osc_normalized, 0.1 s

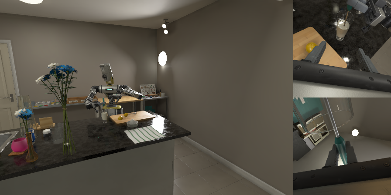R 659 14 229, 31 92 24, -95 32 0, 19. L 504 100 206, 72 -40 -57, -48 -88 0, 79. Base. Camera 2428 346 608, -98 8 -18, 9 100 -1

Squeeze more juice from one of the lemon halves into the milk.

[0.006, 0.017, 0.000, 0.000, 0.000, 0.000, 1.00, 0.000, 0.000, 0.000, 0.000, 0.000, 0.000, -0.43, 0.000, 0.000, 0.000]
